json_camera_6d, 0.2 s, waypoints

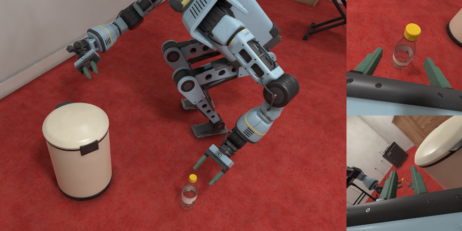R -351 -182 1352, 39 64 -66, -80 60 10, 28. L 127 247 1300, -68 73 -1, -62 -58 53, 86. Camera 1246, 9 -73 -68
{"right": {"position": [-0.351, -0.182, 1.352], "rotation": [-0.458, -0.490, -0.742, -0.797, 0.597, 0.098], "gripper": 0.028}, "left": {"position": [0.127, 0.247, 1.300], "rotation": [-0.382, -0.367, -0.849, -0.622, -0.577, 0.529], "gripper": 0.086}}

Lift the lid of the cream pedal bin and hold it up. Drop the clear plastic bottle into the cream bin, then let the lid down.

{"right": {"position": [-0.359, -0.171, 1.350], "rotation": [-0.591, -0.481, -0.647, -0.752, 0.619, 0.226], "gripper": 0.028}, "left": {"position": [0.127, 0.247, 1.300], "rotation": [-0.382, -0.367, -0.848, -0.622, -0.577, 0.529], "gripper": 0.086}}
